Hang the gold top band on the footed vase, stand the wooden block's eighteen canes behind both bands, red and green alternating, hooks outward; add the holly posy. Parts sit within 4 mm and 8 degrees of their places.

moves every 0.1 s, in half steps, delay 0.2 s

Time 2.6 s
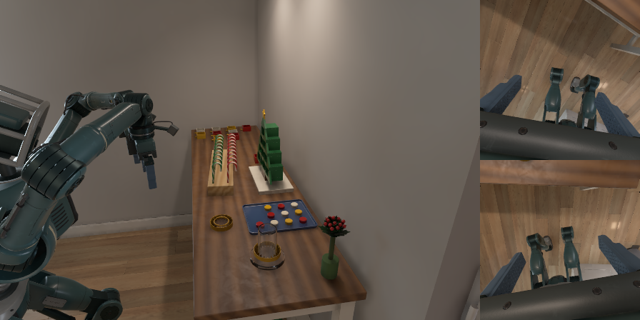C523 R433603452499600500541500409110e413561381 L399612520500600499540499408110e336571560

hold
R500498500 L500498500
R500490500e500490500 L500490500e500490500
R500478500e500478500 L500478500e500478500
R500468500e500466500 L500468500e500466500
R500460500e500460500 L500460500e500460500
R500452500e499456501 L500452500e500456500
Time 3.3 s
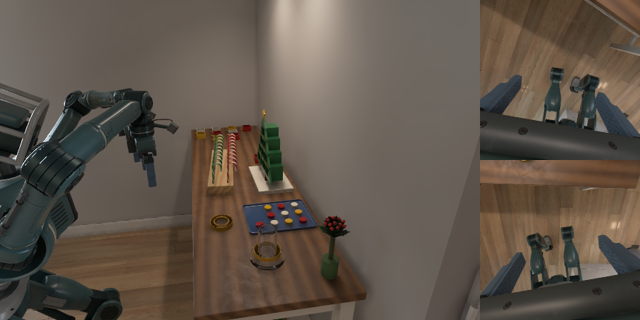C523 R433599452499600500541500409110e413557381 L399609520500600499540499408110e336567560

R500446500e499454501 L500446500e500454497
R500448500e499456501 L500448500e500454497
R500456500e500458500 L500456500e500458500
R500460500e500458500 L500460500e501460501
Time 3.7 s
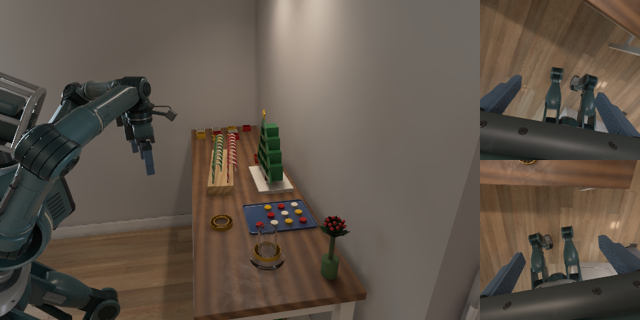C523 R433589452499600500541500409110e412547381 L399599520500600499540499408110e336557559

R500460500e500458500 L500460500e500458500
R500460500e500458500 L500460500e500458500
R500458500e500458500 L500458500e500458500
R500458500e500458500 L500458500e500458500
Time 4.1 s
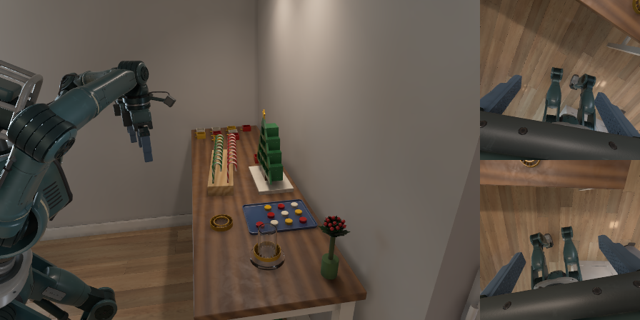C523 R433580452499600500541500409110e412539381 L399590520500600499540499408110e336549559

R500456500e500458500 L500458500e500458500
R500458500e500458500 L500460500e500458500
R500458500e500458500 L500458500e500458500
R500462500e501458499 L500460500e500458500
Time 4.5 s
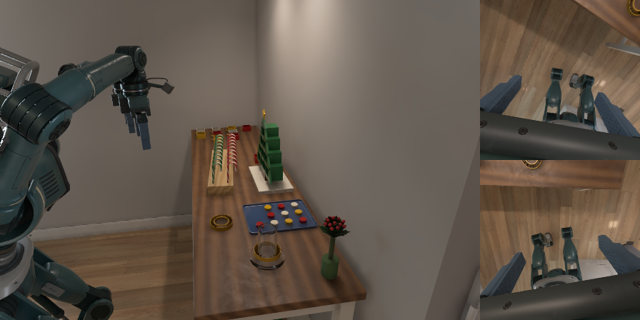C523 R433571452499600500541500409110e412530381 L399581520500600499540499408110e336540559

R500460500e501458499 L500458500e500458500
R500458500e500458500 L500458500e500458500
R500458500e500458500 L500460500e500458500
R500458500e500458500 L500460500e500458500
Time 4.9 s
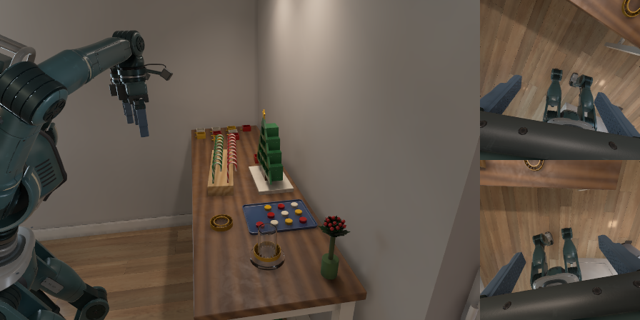C523 R433563452499600500541500409110e412521381 L399573520500600499540499408110e336531560

R500458500e500458500 L500456500e500458500
R500458500e500458500 L500456500e500458500
R500458500e500458500 L500458500e500458500
R500462500e501458499 L500464500e501460501
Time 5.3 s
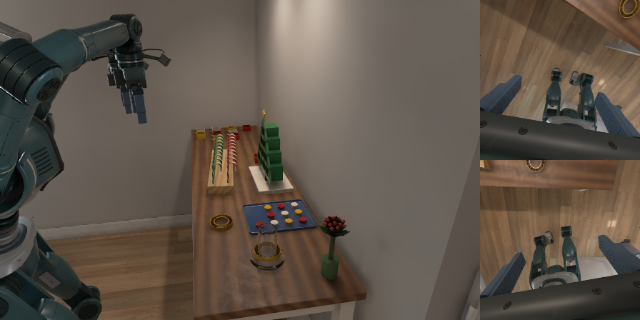C523 R433554452499600500541500409110e412512381 L399564520500600499540499408110e336522559

R500472500e503460497 L500472500e500460503
R500482500e503472497 L500482500e500472503
L500492500
L500498500
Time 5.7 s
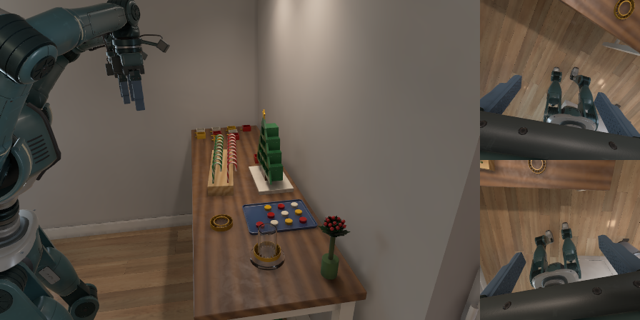C523 R433547452499600500541500409110e413504381 L399557520500600499540499408110e336514560

hold
hold
R500498500
hold
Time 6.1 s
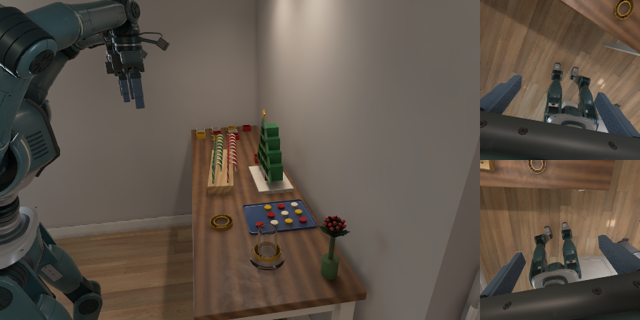C523 R433546452499600500541500409110e413504381 L399556520500600499540499408110e336514560

B506500494
B517501484
B530501472
B542501462
B552501453
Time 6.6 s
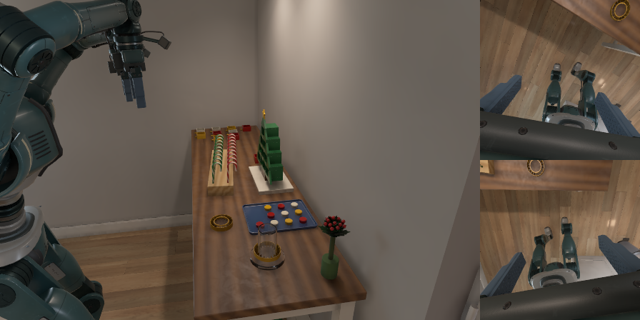C523 R438546450500600500537500407110e416504380 L406556519501600499536499407110e346514562

B560501446
B565501441
B567500438
B567500438
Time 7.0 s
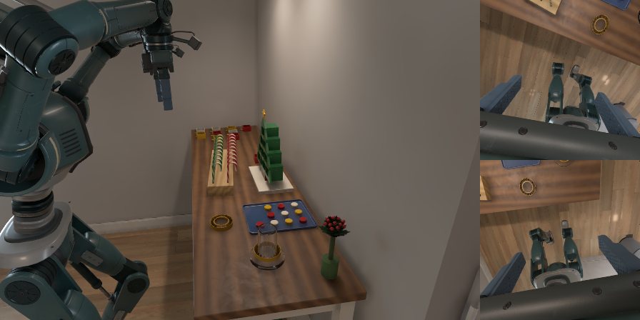C523 R460546443499600500522500403110e427504377 L439556516500600499522499402110e385514567

B565500440
B561501444
B553501450
B544501459
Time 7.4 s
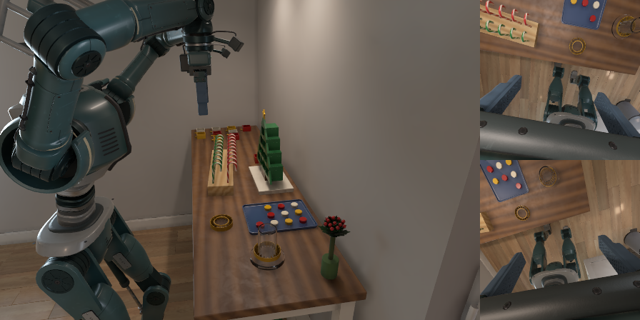C523 R484546430499600500505500400110e439504371 L476556506500600499505499400110e431514566

B533500469
B521500480
B509500492
hold
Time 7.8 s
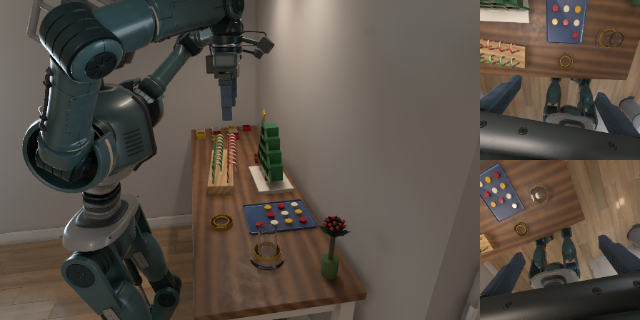C523 R495547421499600500495500400110e445504366 L495556497499600499495499400110e456514561

hold
hold
hold
hold
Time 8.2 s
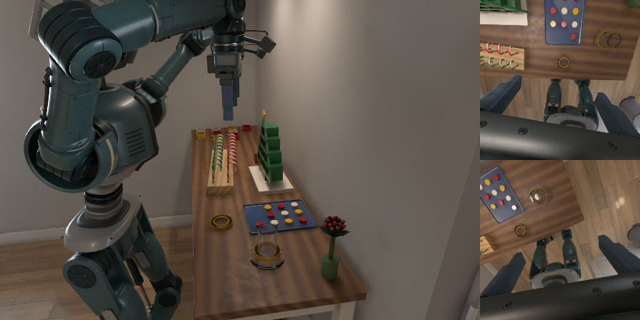C523 R495546421499600500495500400110e445504366 L495556497500600499495499400110e457514561

hold
hold
R497514511 L496510516
R494532523 L490522535
R489560545 L483538568
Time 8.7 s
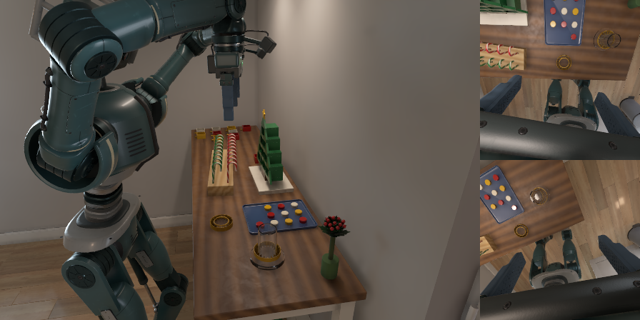C523 R495546421499600500495500400110e446505367 L495556497500600499495499400110e456515562

R485580561e523502523 L476552592
R480596574e530502535 L472562608
R480602576500500500497e535504544 L469564613
R480604579e542508554 L470566615
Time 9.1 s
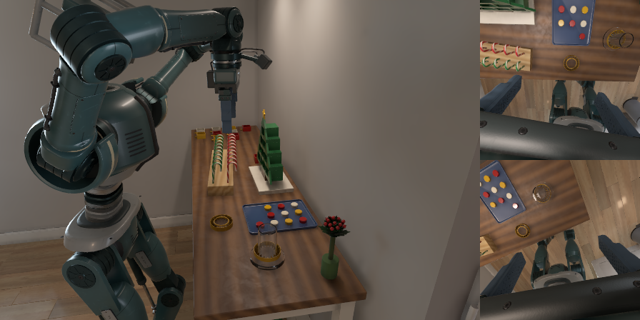C523 R493560431499600500495500400110e450505371 L491565512500600499495499400110e448526577

R482604578e544510564 L470566615
R479604578e545514571 L470566615
R479604578e544518578 L470564615
R479604578e543524585 L470562612
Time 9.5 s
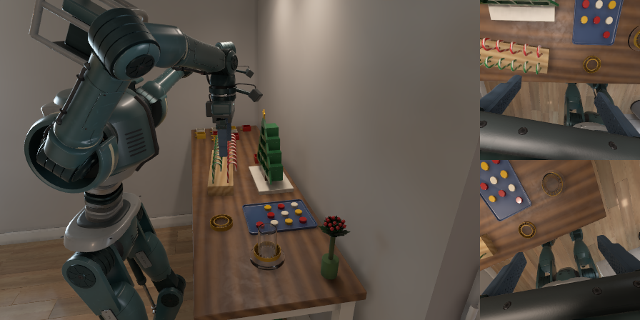C523 R489582448499600500495500400107e460507384 L486579536500600499495499400110e433546591

R482604578501500499497 L472558602
R482602578 L479544578501500501500
R482602578 L487528552
R482604572e524548600 L494512525
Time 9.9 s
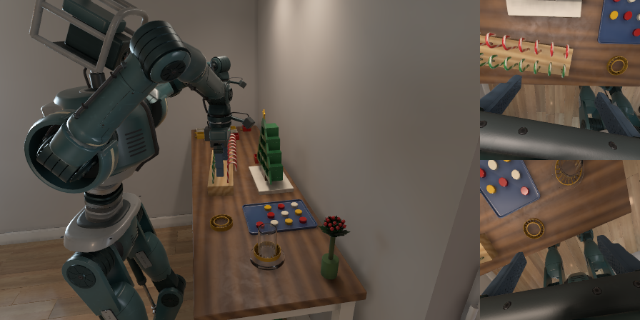C523 R484603464500600500495500400104e469514403 L480592558500600498495498400110e418565595

R483606568e526564590 L499504510
R487604558e535588564
R490604547e541610541
R492604537e537618525
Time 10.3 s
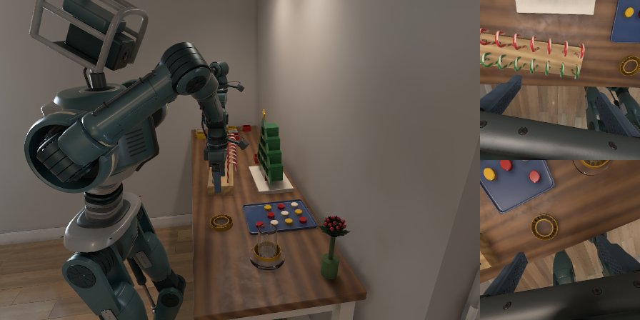C523 R480625479500600500496500400104e475528421 L478594563500600499495499400110e416568595

R494602531e530622516
R496590524e520610508
R496574516e511596503
R499552507e506568497
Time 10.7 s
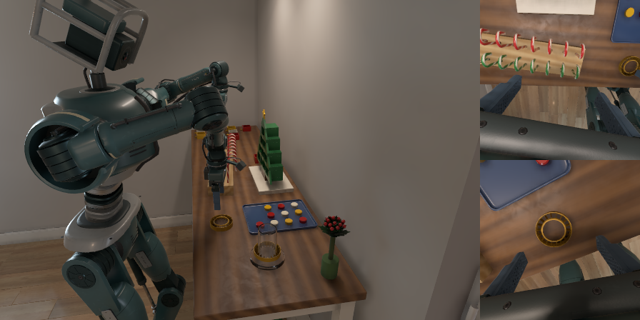C523 R479647487499600500495500400104e481552425 L479594563500600499495499400110e416567595

R501530501e503538497
R503512500e500516500
Re501504499
hold
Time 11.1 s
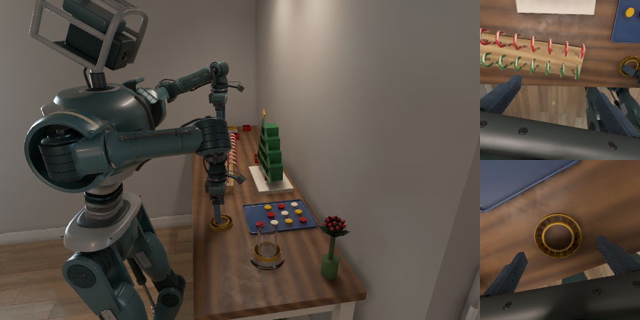C523 R478657488500600500495500400104e482562424 L479594563500600499495499400110e416568595

hold
hold
hold
R501508501e500512497
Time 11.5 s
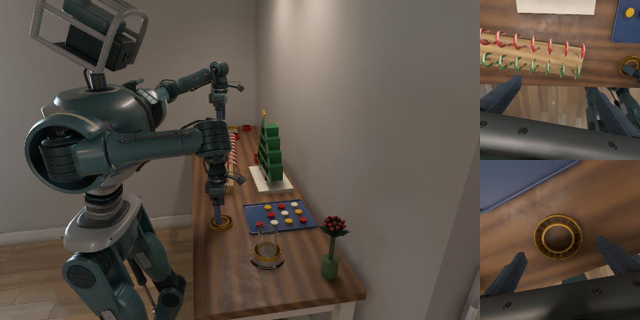C523 R478657488500600500495500400104e482562424 L479594563500600499495499400110e416568595

R501516504500500500497e500526497
R501528504e499542499
R504538504500500500497e497552494
R503542503e494558494
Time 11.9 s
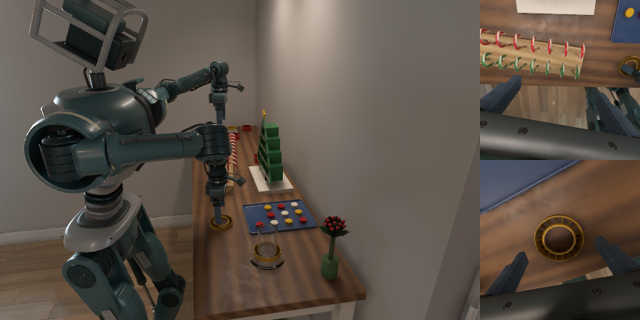C523 R478660489500600500495500400101e482567424 L479594563500600499495499400110e416568595

R501540501e493554493
R501528501e494540494
R500518500500500500484e496528493
hold
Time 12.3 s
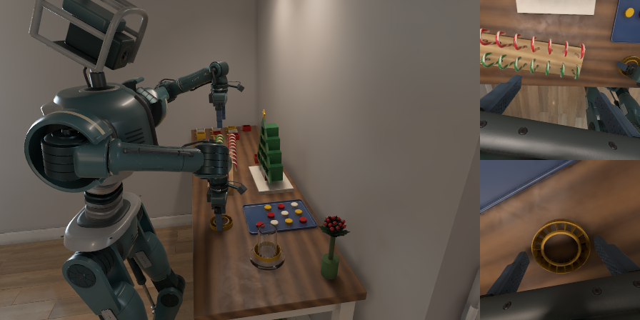C523 R479668489500600500495500400098e481578423 L479594563500600499495499400110e416568595

R500502500
R500500500500500500496
hold
R500494500
R500482500
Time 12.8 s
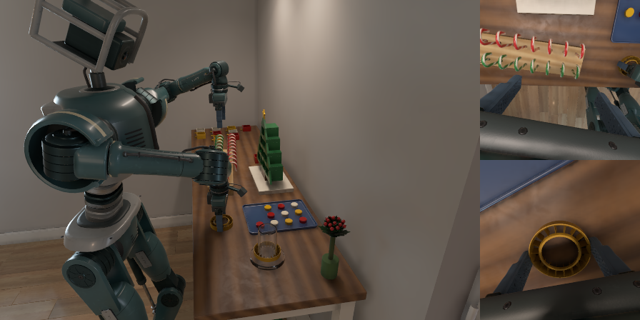C523 R479669489500600500495500400084e480579422 L479594563500600499495499400110e416567595

R501460499
R503438494
R514420483
R527410467
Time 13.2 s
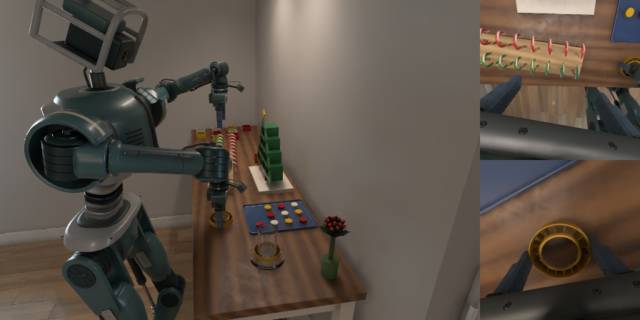C523 R479661489500600500495500400084e482575420 L479594563500600499495499400110e416567595

R540406452500500500500
R548408441
R558418433
R564432428
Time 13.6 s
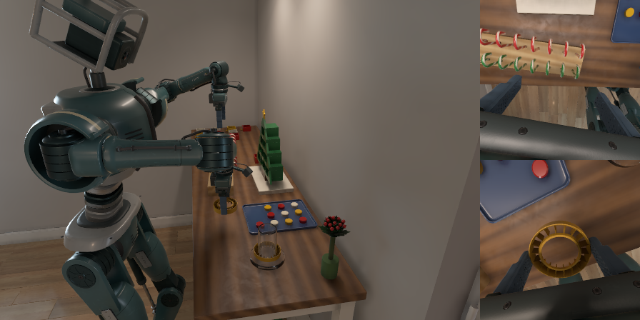C523 R487642480500600500495500400084e485562409 L479594563500600499495499400110e416567595

R571454421
R576474412
R581490408
R581498408
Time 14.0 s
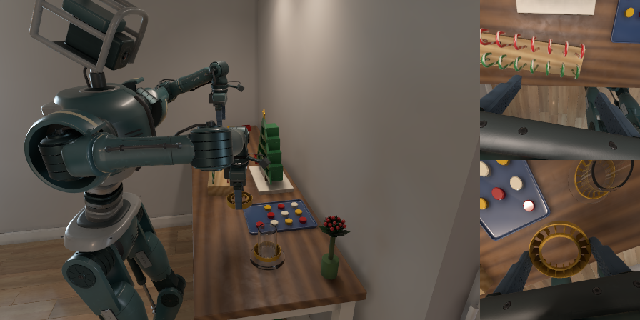C523 R501632463500600500495500400084e484556393 L479594563500600499495499400110e416567595

R569506419
R556510435
R535512459 L500500500
R517512480
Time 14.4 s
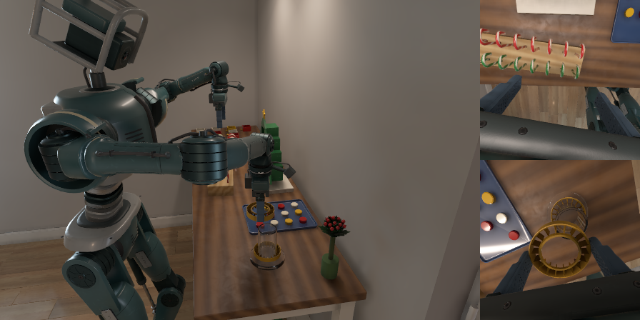C523 R515632446499600500495500400084e482557382 L479594563500600499495499400110e416567595

R506508494
hold
hold
hold
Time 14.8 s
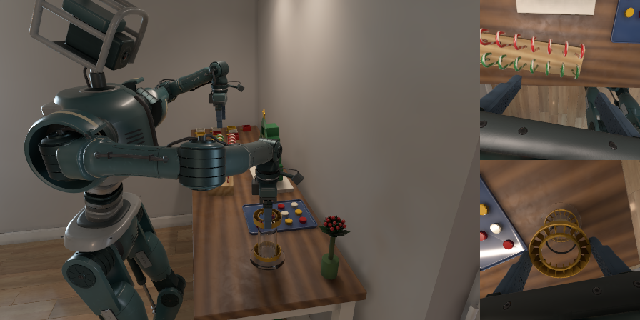C523 R517634443500600500495500400084e482558381 L479594563500600499495499400110e416567595

R499502501500502497500
R499504501500504494500
R499508499499506493500
R497512497499508490500
R497516497500508489500
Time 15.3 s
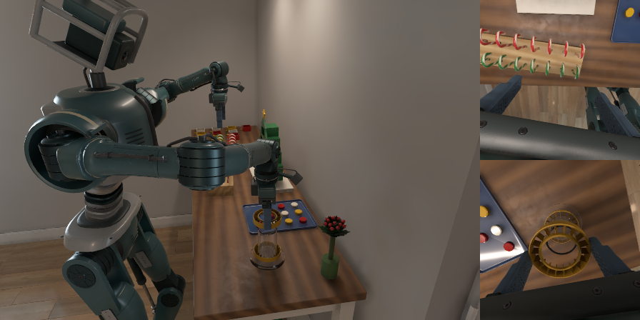C523 R517635443503600499493500400084e482558380 L479594563500600499495499400110e416567595

R496516499500508489500
R496518499500506492500
R497518500500504494500
R500516500500502497500
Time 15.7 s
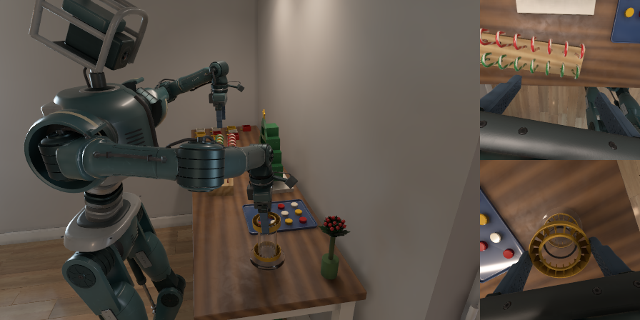C523 R517638443511599499487500401084e481559379 L479594563500600499495499400110e416567594

R503514500
hold
R503504500500500503500
R503504500501500507500
